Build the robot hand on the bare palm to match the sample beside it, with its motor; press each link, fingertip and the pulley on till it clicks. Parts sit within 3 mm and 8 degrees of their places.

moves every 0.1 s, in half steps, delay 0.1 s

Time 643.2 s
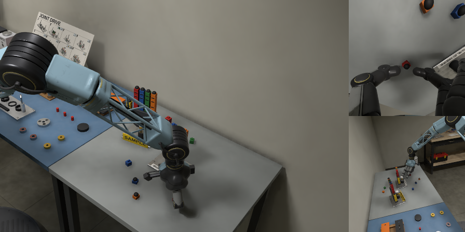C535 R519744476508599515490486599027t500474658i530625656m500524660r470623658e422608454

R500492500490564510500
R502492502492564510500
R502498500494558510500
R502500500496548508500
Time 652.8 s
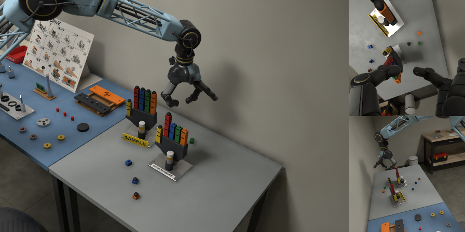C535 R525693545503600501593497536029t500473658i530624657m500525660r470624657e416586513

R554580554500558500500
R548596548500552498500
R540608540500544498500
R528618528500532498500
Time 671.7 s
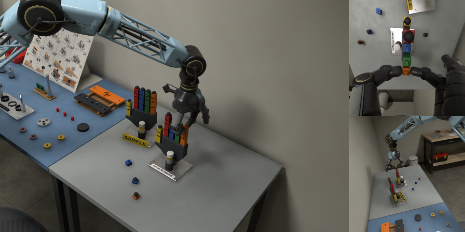C535 R527703520502600503561496579017t500477657i530595676m500518660r470594676e421590497

Rt500497501i500520488m500506501r500517491
R500498500i500518488m500502501r500516490
R500484500t500501501i500512491r500514490
R498464500i500508494r500511491
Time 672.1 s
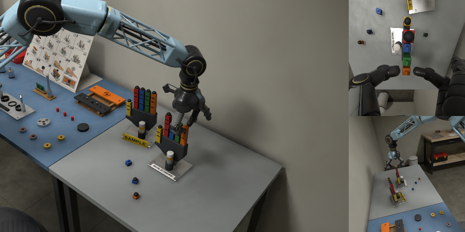C535 R527703520502600503561496579029t500472657i530616664m500525660r470612667e421590497

R488436500500494500500i500504496r500507494
R476420502500482500500r500504496
R452432502500464500500i500501499
R430462502500448500500
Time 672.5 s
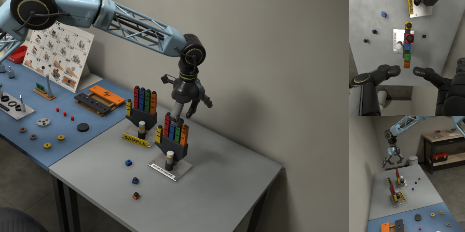C535 R524691520502600503556496582028t500473658i530623658m500525660r470623658e416585497

R416496502500438502500
R414524502500436502500
R418552502500438502500
R422570502500442500500
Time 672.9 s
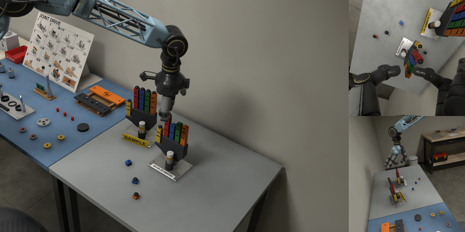C535 R508689521501600504517496598028t500473658i530625657m500525660r470624657e404575492

R428586502500446500500
R432596502500450502500
R438604502500454502500
R442606502500458500500
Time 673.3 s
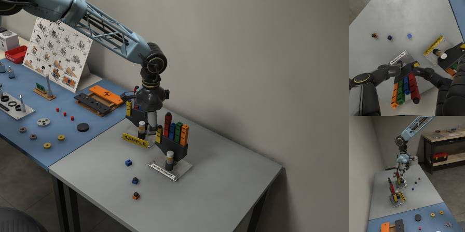C535 R492706521499600504476496597028t500473658i530624657m500525660r470624657e401574488

R444608504500460500500
R448610502500462500500
R458600502500468500500
R464584502500476500500
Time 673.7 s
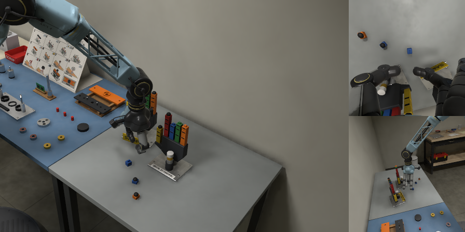C535 R480730521498600503448497585028t500473658i530624657m500525660r470624657e408579485

R478558502500484498500
R490536500
R496516498500498500500
hold
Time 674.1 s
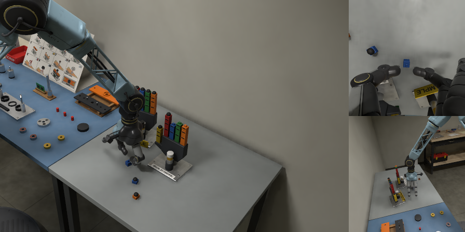C535 R475744522498600503437497578028t500473658i530624657m500525660r470624657e413585485

hold
hold
hold
R500508500
R500516500
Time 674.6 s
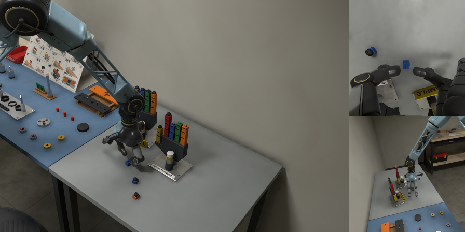C535 R475744522498600503437497577028t500473658i530624657m500525660r470624657e414585485

R500524502
R500528502
R500526500
R500518500t500502500m500498500
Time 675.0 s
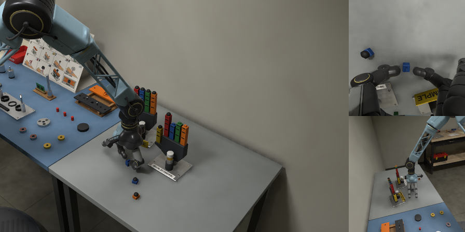C535 R475749522498600503437497578028t500473658i530624657m500525660r470624657e417588485

Rt500505500m500495500
R500504500
Rt500504500m500495500
Rt500503500m500495500
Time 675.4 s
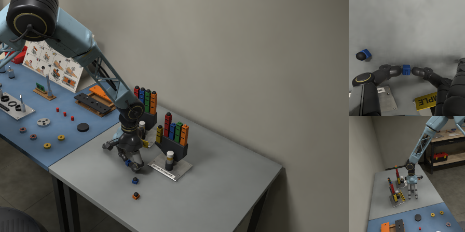C535 R475751522498600503437497577021t500477658i530624657m500521660r470624657e418589486

Rt500503500m500495500
Rt500503500m500495500
Rt500501498m500496497r500499501
Rt500507495i500494505m500487492r500496504
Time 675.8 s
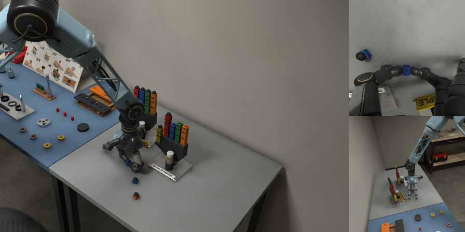C535 R475751522498600503437497577015t500479659i530624657m500517661r470624657e418589486

R500498500t500512492i500493506m500479487r500493506
R500484500t500513492i500493506m500479487r500492506
R500464500t500514493i500492506m500478488r500492506
R498434500i500492506r500492506
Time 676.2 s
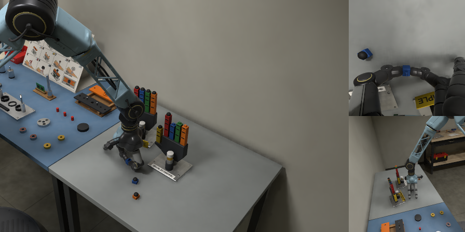C535 R475749522498600503437497577012t500480656i530618663m500515659r470617663e417588485

R500408500i500492506r500492505
R504390500500504500500i500492505m500478487r500492505
R510384500500508500500i500492505r500492505
R520384502500520502500i500494504r500492505
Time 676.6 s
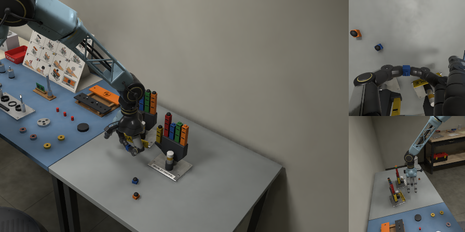C535 R476729522499600502438497579011t500480657i530608670m500515659r470608669e407579484

R534388506502532502500i500493504r500492505
R550404508502544502500i500495502r500491504
R560420508500554502500i500498501r500493503
R568434510500562502500i500498501r500495502
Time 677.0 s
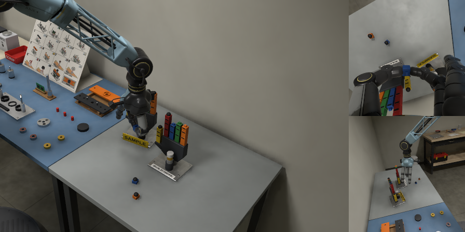C535 R483707523499600504461496592011t500480657i530600674m500515659r470598675e397571486

R570442510500564500500i500496502
R570450508500564500500i500497501e524512522
R570456510500564500500e528516522
R570464510500564500500i500498500
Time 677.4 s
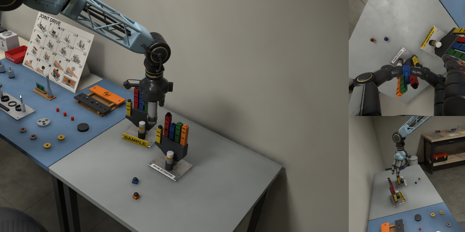C535 R498695525500600504507496600011t500480657i530597675m500515659r470595676e400572492

R568472510500564500500
R562486510500558500500
R554506508500550498500
R538534506500536498500
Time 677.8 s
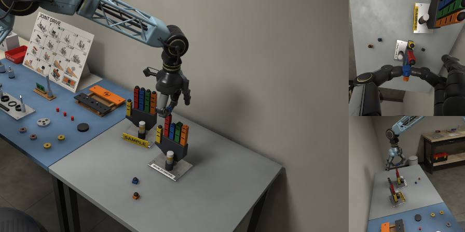C535 R512690527501600503550496586011t500480657i530595676m500515659r470595676e407577497

R522554504500520498500
R510550500500508498500
R502534500
R498514500
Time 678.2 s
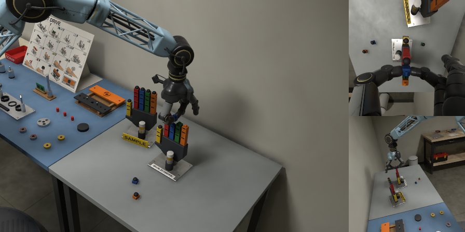C535 R517700528502600503562496578011t500480657i530595676m500515659r470595676e413582500

R498506500
R500502500
hold
hold
hold
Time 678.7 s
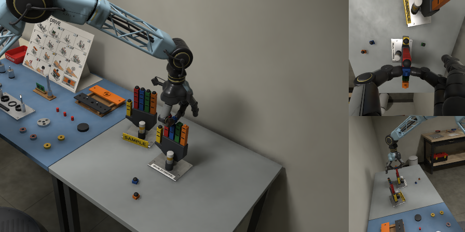C535 R517701528503600503562496579011t500480657i530595676m500515659r470595676e414583500

hold
R500502500
hold
R500506500
R500508500
R500512500
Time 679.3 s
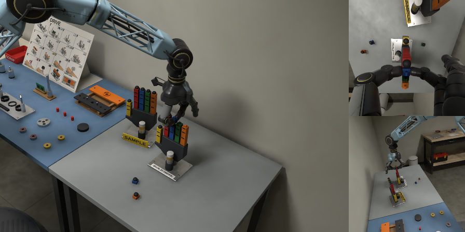C535 R517702528503600503562496579011t500480657i530595676m500515659r470595676e414583500

R500512500
R500512500
R500512500
R500514500
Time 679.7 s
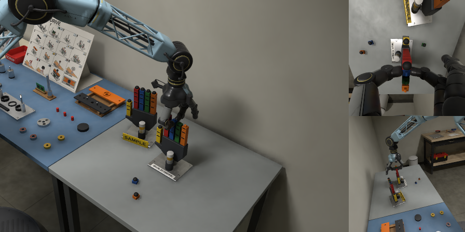C535 R517704528503600503562496579011t500480657i530595676m500515659r470595676e415584500

R500518500
R500522500
R502502500500500500500
hold
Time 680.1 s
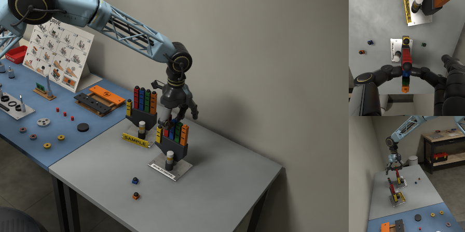C535 R517705528503600503562495579012t500480656i530595676m500515658r470595676e415584500

hold
R500502500
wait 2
R500502500500500502500
R500498500
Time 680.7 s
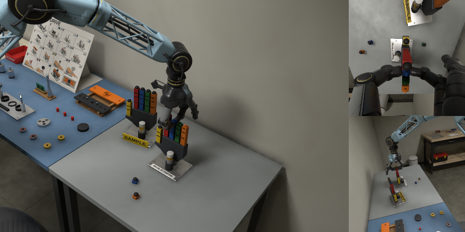C535 R517704528503600503562495579012t500480657i530595676m500515659r470595676e415584500

R500494500
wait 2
Rt500511494i500499501m500483490
R500494500t500504498i500499500m500494497
Rt500499500i500500499m500499500
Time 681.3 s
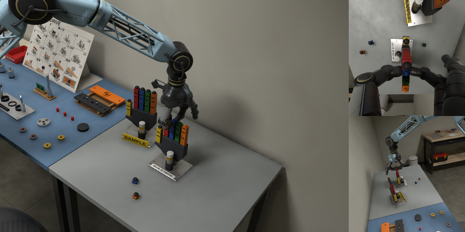C535 R517704528502600503562496579012t500480657i530595676m500515659r470595676e415584500

Ri500501500m500500499
Rt500499499i500501500m500500499
Rm500500499
Rt500498499i500501499m500503499r500502499
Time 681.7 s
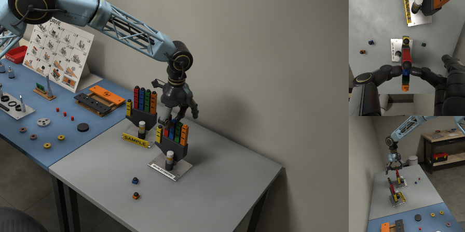C535 R517704528503600503562496579016t500478658i530596675m500517660r470595676e415584500

Rt500493500i500511495m500508499r500511494
Rt500492501i500520489m500509500r500520489
Rt500496501i500520488m500506501r500520488
R500498500t500500501i500515489m500502501r500514490
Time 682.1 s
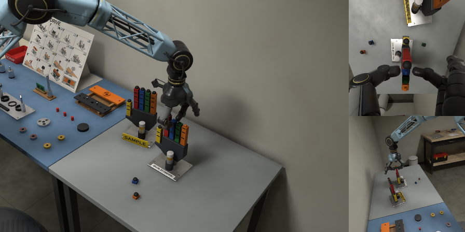C535 R517703528503600503562496579029t500472658i530609669m500524659r470609669e415584500

R500484500t500502500i500511491r500512491
R498466498500498500500i500508494
R494440492500492500500i500505496
R488422482500484500500r500502498
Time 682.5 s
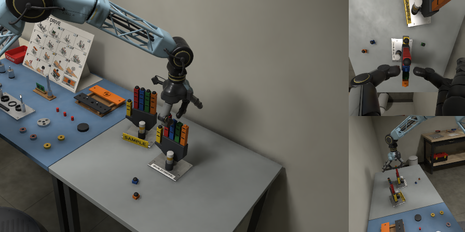C535 R516699528502600503560496580029t500473658i530623658m500525660r470623658e413583500

R476430460498466500500
R464456442498448500500
R456486432500438502500
R454506430500436502500
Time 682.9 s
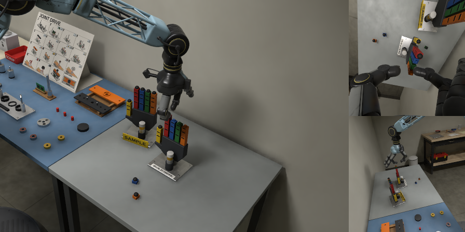C535 R511686518502600503535496594028t500473658i530624657m500525660r470624657e405576495

R456528430500438502500
R456544432498438502500
R458560434498440502500
R460572438500444500500
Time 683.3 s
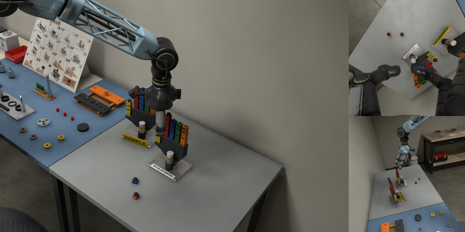C535 R501693504500600503488497599028t500473658i530624657m500525660r470625657e400573484

R462582442500448500500
R462588444500448500500
R464594450500450500500
R466598450500454500500
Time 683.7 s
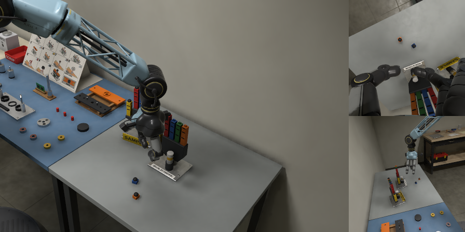C535 R493711491499600503450497587028t500473658i530624657m500525660r470625657e400576474

R468602452498458500500
R470602456498460500500
R478596468500468498500
R484582478500480498500
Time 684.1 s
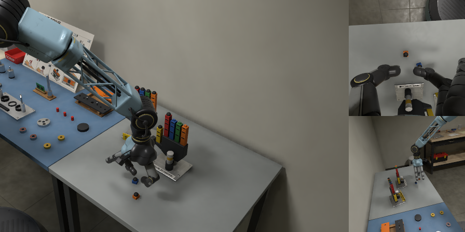C535 R486733481497600502426497567028t500473658i530624657m500525660r470625657e405584464

R492558490500490500500
R496536496
R500516498
hold
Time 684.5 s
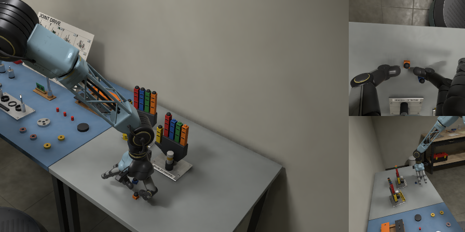C535 R485744479498600502421497561028t500473658i530624657m500525660r470625657e410590460

R500500502
hold
hold
hold
R500506502500504500500
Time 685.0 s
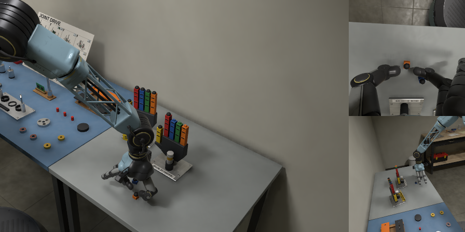C535 R485745479498600502421497562028t500473658i530624657m500525660r470625657e411591460

R500514502500506500500
R500524502
R498530500498502498500
R498526500
